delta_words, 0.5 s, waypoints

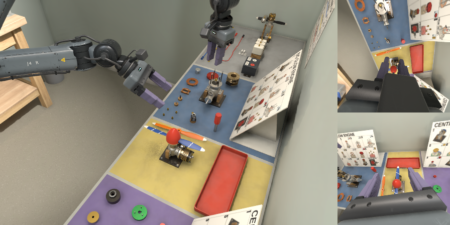R -7 520 598, 79 58 -21, -26 0 -97, 76. L 172 488 760, 0 100 1, 64 0 -77, 28. Base. Camera 838, 1 71 71, 100 -2 0

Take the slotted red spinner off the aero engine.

R right 0 L right 0 B528546476
